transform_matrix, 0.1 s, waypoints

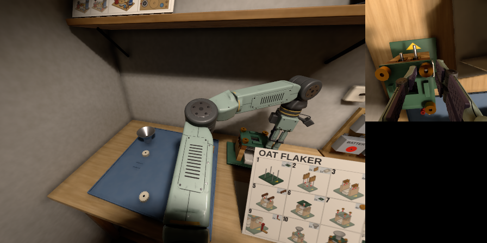R 652 -393 172, 0 0 -100, -93 38 0, 36. Base. Camera 245 1 550, 83 1 -56, 1 -100 0
matrix: -0.378 -0.926 0.000 0.652 -0.926 0.378 -0.001 -0.393 0.001 0.000 -1.000 0.172; gripper: 0.036
base: 0.000 0.000 0.000

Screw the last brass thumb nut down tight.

matrix: 0.312 -0.950 0.000 0.652 -0.950 -0.312 0.000 -0.394 0.000 0.000 -1.000 0.171
base: 0.000 0.000 0.001
